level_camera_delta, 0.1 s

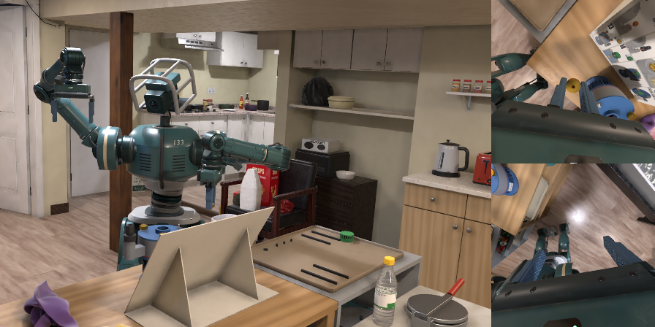R -584 185 1695, 0 100 0, -100 0 -8, 110. L -94 432 1583, 0 100 0, -17 0 -99, 25. Base. Camera 652, 1 18 98, 100 -5 0

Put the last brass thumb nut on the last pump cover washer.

R500500500 L461489466499493500492
